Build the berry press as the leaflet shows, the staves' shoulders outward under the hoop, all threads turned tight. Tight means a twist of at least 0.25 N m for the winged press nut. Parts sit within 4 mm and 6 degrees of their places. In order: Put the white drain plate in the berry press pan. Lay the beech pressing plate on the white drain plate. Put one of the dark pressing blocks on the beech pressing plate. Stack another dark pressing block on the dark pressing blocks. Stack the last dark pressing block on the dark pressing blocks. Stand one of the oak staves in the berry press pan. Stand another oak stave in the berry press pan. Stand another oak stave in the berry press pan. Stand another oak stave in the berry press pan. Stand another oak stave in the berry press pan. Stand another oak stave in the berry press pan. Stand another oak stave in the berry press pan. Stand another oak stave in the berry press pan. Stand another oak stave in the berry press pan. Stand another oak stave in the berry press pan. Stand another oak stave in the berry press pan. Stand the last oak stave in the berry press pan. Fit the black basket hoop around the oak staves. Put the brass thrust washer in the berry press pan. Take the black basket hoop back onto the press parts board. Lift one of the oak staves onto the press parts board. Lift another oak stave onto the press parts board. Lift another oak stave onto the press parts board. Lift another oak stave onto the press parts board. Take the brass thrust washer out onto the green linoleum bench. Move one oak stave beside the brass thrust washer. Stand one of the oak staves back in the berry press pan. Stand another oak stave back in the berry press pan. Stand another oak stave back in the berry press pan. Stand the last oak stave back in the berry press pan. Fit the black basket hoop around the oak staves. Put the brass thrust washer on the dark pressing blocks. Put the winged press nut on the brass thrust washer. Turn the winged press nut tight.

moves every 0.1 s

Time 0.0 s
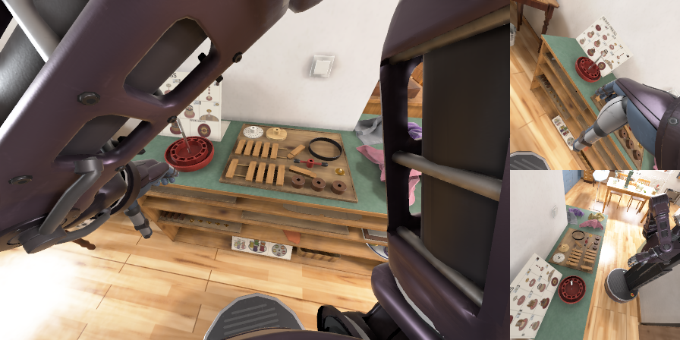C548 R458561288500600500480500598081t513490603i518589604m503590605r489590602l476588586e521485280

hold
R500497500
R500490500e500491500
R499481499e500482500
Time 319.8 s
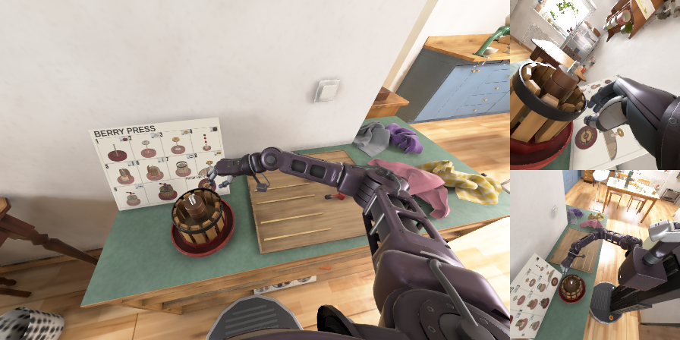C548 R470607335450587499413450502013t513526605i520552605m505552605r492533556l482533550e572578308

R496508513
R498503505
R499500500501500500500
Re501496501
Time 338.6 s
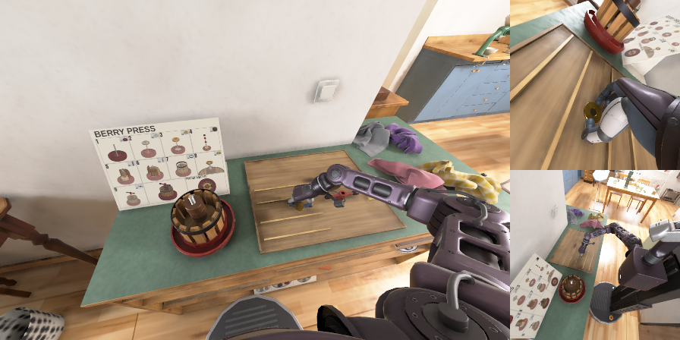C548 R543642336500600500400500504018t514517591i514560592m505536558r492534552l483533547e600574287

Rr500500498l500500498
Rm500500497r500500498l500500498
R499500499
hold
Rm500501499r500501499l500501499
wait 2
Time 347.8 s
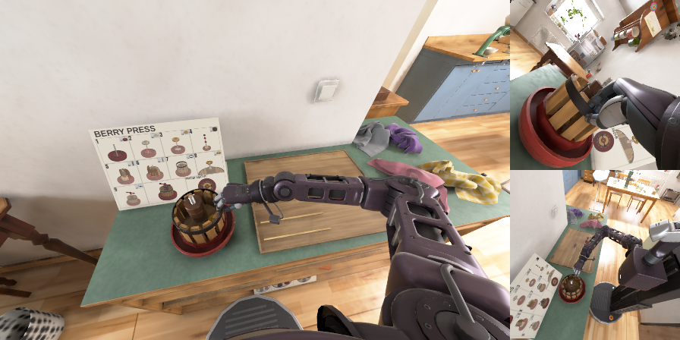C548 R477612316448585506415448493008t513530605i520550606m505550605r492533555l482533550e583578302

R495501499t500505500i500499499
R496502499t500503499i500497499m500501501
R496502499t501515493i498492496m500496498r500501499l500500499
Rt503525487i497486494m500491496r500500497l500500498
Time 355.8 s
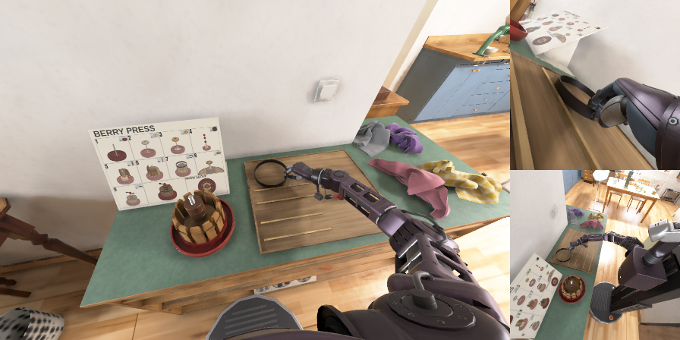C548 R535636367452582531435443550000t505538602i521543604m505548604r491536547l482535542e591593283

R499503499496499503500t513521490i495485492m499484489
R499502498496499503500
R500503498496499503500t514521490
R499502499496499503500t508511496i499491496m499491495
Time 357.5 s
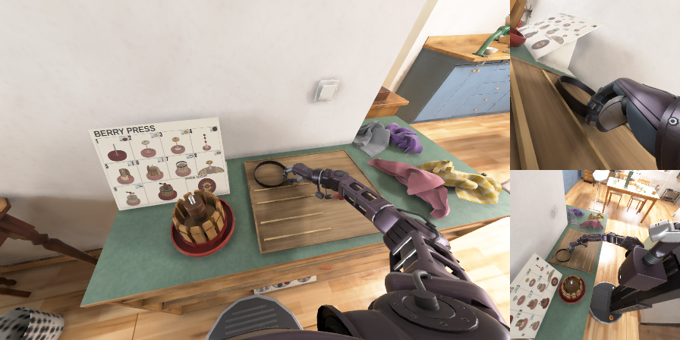C548 R535637367447582524437444554011t512528604i520552605m505552605r491533553l482533547e588594285

R499496499l500500501
R498490499t501491501i500504500m500504500l500500501
R496481498500499499500r500500501l500500501
R493473496500497499500t500497500l500500501
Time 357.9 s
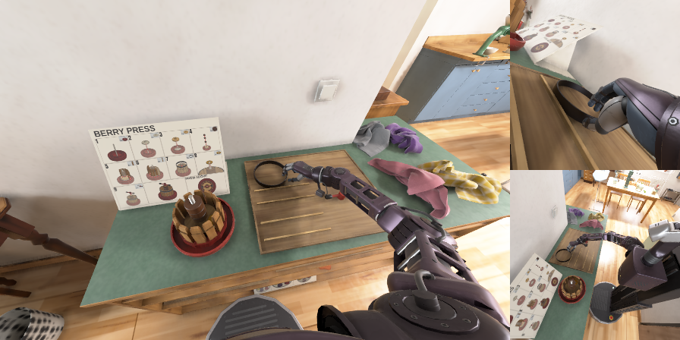C548 R534633367448582524436444553022t513521605i520555605m505556605r492534555l482533548e590592285

R484465491499491497500t499501500r500500501l500500501
R473461485498484495500l500500501
R460459477498477492500e502471519
R451460471499471490500l501500501e494473525
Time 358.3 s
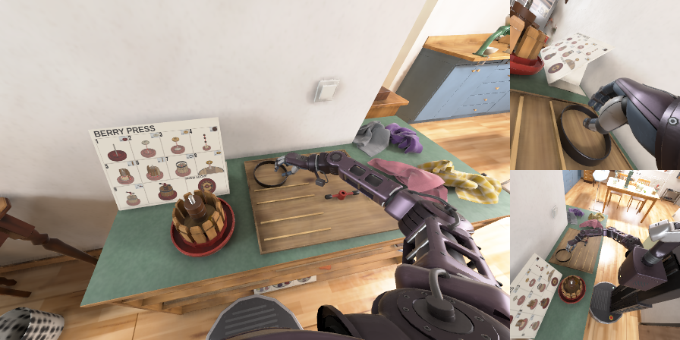C548 R523619360451586511422450538021t512522605i520556605m505556605r491534555l482533549e593583289

R445462467500468489500e484477530
R441466466500466488500e474483533
R438474464501464488500e464487536
R436482462503463488500e455490537
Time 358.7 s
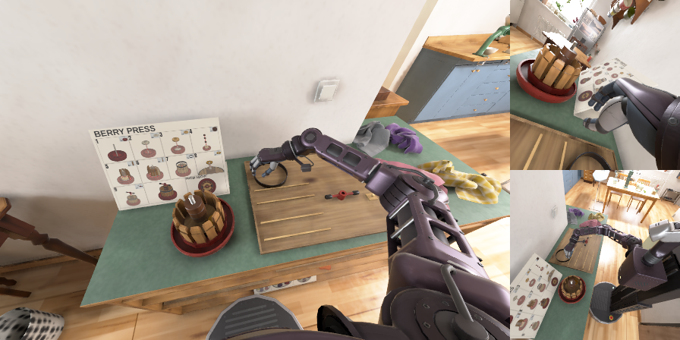C548 R501607346464593492407464498021t512522605i520556605m505556605r492534555l482533550e584576301

R434490460505463488500e446492536
R434494460507463488500e439492533
R438498462507466490500e438491528
R446498466507470492500e443485522
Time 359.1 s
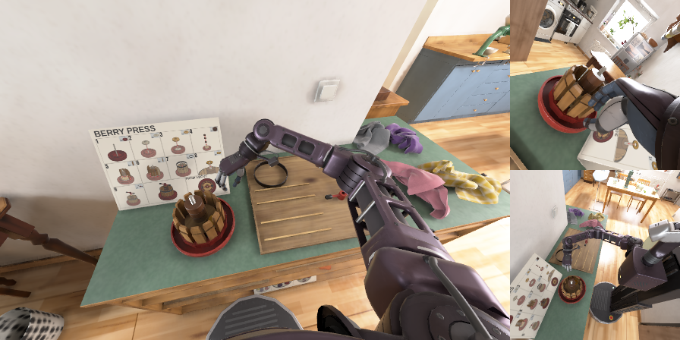C548 R478606331484598488415480452021t512522605i520556605m505556605r492534555l482533550e562572314

R460499474506478495500e458481515
R474499482504485497500e471481510
R487500491502492499500
hold
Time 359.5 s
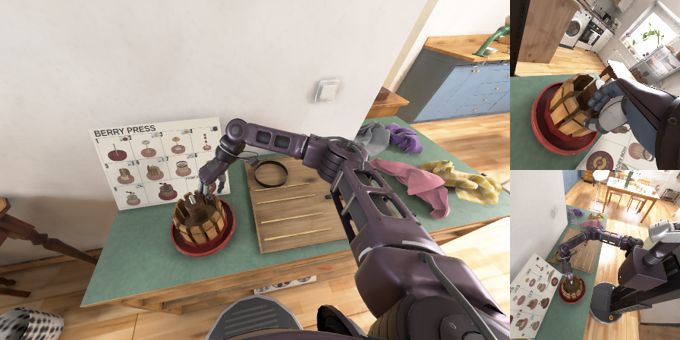C548 R469606325490599491425486436021t512522605i520556605m505556605r492534555l482533550e549566318

hold
R499499499
hold
R499501498
R500505498
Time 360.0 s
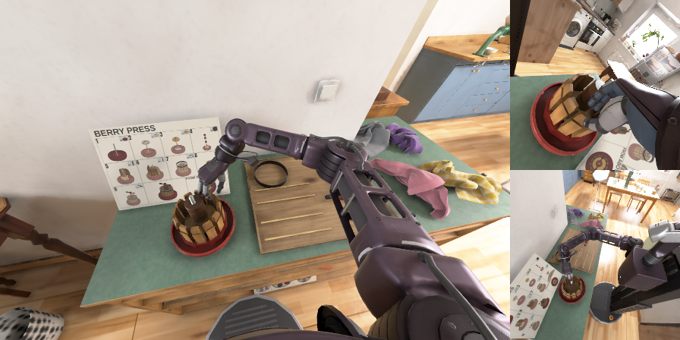C548 R469606325489599491425486436021t512522605i520556605m505556605r492534555l482533550e549566318

R501509499501501499500
R500513499
R500513499
R499511498
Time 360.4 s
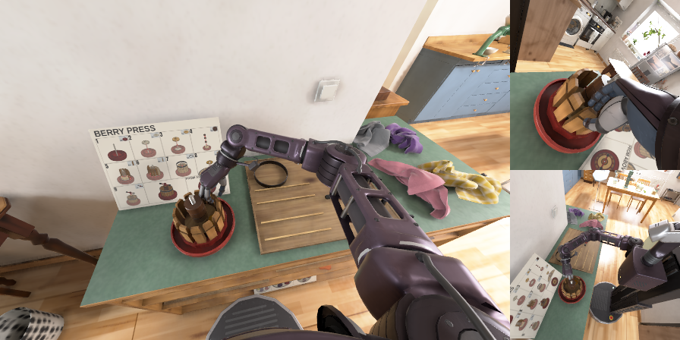C548 R470610325490599491424487436021t512522605i520556605m505556605r492534555l482533550e549568318

R499507499
R499503499
hold
hold
Rt500505500i500495500m500495500
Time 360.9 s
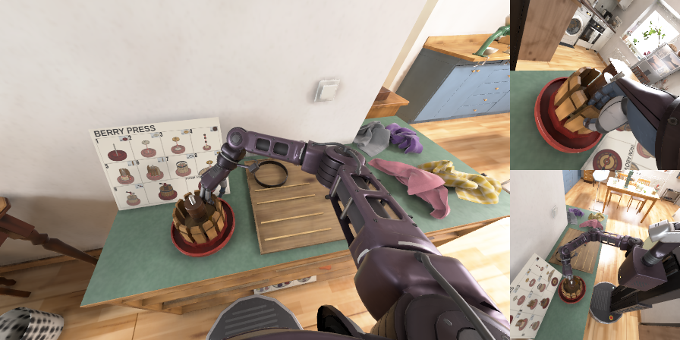C548 R470612325490599491424487436021t512522605i520556605m505556605r492534555l482533550e549569318

hold
Rt500505500i499495500m500495500
Rt500505500i499495500m500495500
Rt500505500i500495500m500495500
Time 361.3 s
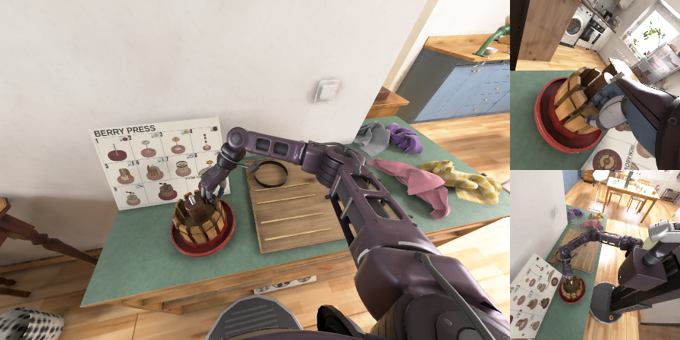C548 R470612325490599491424487436009t512528605i520550606m505550605r492534555l482533550e549569318

Rt500505500i500495500m500495500
Rt501504499i500498499m500499499
Rt501510496i499496498m500497497r500500499l500500499
Rt502515494i498494497m499494496r500500497l500500498
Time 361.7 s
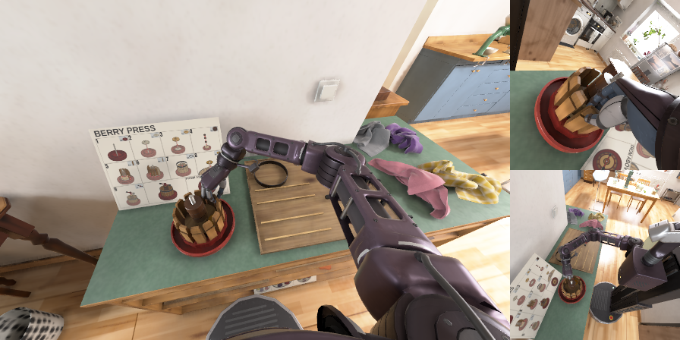C548 R470612325490599491424487436006t513530605i520548605m505549605r492534555l482533549e549569318

Rt502516494i498493497m499493497
R499498498501500499500l500500498
R499496498502500498500t501514495i499492497r500500498l501500498
R499493498504500496500r500500498
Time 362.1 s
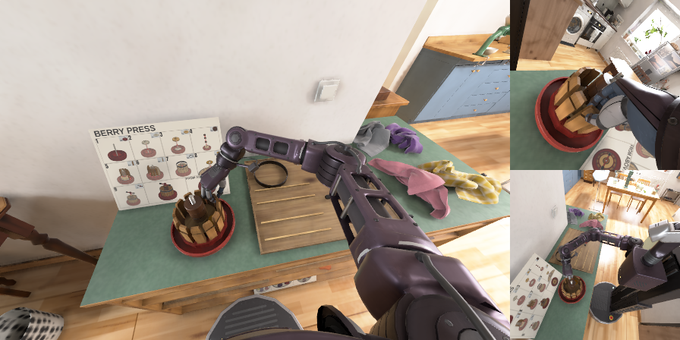C548 R470611325491599493424489436005t512530604i520548605m505548605r492533552l482533546e549569318

R498491498504500495500r500500498l500500498
R498489498505500494500
R498487499505500494500r500500498l500500498
R499486498504500495500
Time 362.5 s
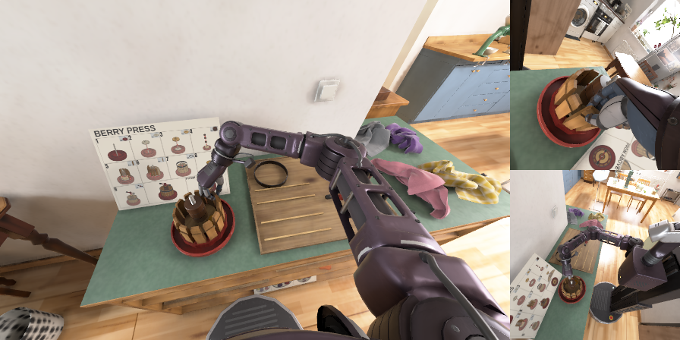C548 R470608325498600499423498436005t512530604i520548605m505548605r492533550l482533545e548564319

R499486498
R499486499r500501498l500501499e498488502
R499487499e499485502
R499491499
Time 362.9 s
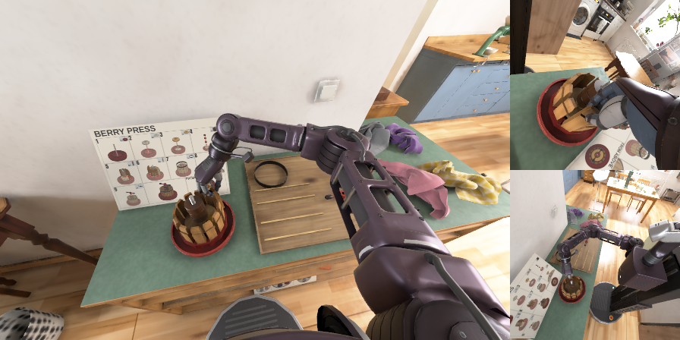C548 R469602325500600500423501436005t512530604i520548605m505548605r492534548l482534543e547559320

R499495499
hold
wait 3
R499500498
R499501498
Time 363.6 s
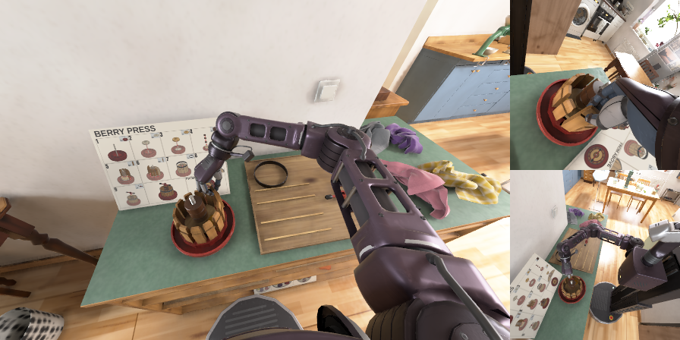C548 R469602325500600500423500436005t512530604i520548605m505548605r492534548l482534543e547558320

hold
hold
hold
R503499501
R508500504
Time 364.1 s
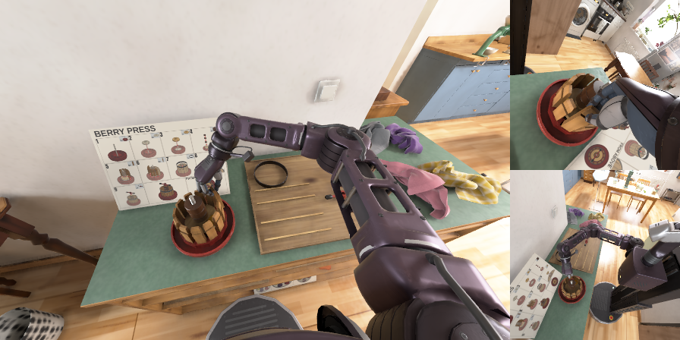C548 R470602325500600500423500436005t512530604i520548605m505548605r492534548l482534543e548558320

R518501510500502500500
R528502515500505501500
R541503519499508501500
R552505522499511502500e546502488
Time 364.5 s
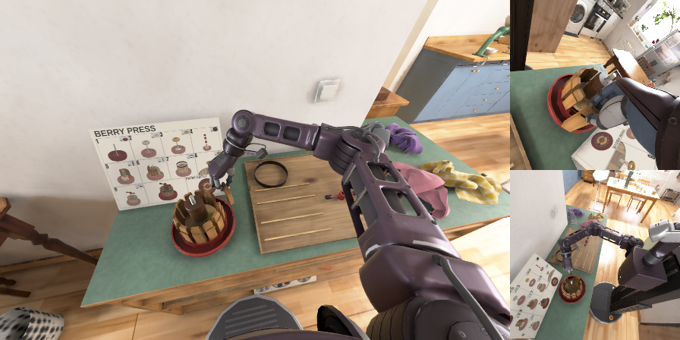C548 R480603331499600500420499440005t512530604i520548605m505548605r492534548l482534543e556560318

R560507524499514502500e550503484
R564507524499516502500e551502480
R564508523499516502500e547502478
R562508523499516503500
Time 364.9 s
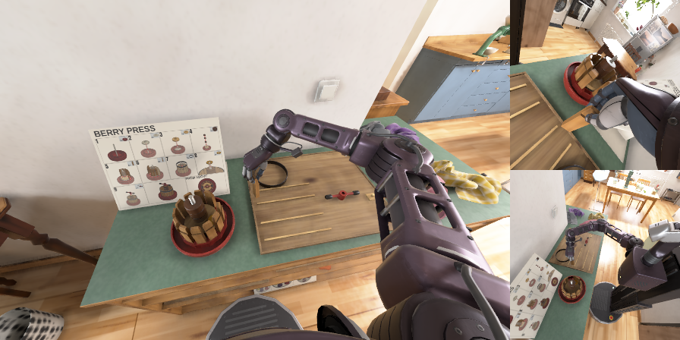C548 R500605340496600499411496455005t512530604i520548605m505548605r492534548l482534543e575560311

R553510520499513502500
R543512516500511501500
R527514510500507501500
R516513506500504500500
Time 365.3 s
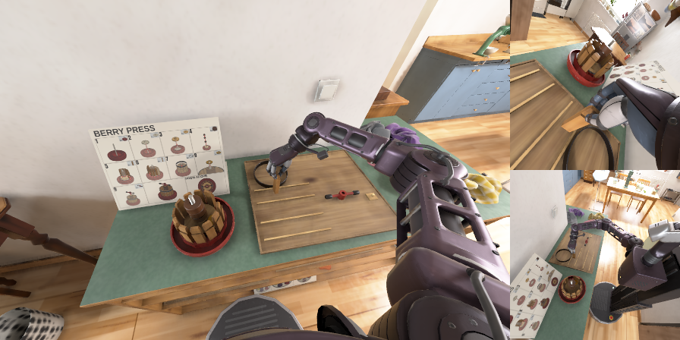C548 R520609347493600499405493471005t512530604i520548605m505548605r492534548l482534543e585562305

R506510502500502500500
R502507500
R499504499
R499501499
